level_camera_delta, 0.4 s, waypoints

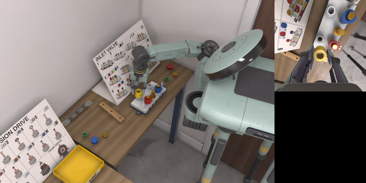R 31 1293 1160, -1 100 0, 97 1 -25, 36. Base. Camera 2178, 1 75 66, 100 -2 0

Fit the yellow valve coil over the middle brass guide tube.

R568486535500468499488 B500500500
